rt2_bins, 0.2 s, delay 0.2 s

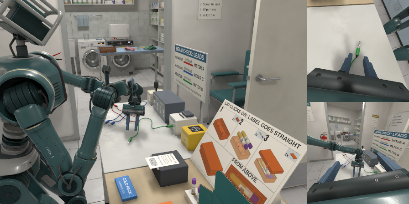R 370 -91 337, 38 92 -7, 89 -34 31, 110. L 453 84 55, -26 -52 -82, -90 44 1, 33. Base. Camera 221 -1064 611, 27 90 -33, 96 -29 -1

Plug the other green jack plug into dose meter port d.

0 128 128 128 128 128 128 0 124 118 118 128 128 128 190 128 128 128
